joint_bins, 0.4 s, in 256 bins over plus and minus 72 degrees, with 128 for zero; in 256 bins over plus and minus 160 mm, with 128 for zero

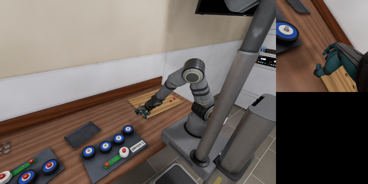R joints -80 25 -50 139 -30 -13 53, 385 183 892, 0 0 -100, 95 30 0, 23, tips 13 15 90, 14 64 91, 6 37 62. Torso joints 585. Base. Camera -183 633 1540, 69 -51 -51, -58 -81 3

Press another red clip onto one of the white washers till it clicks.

169 130 136 123 101 118 136 73 128 128 128 128 128 128 128 128 128 128 128 128 128
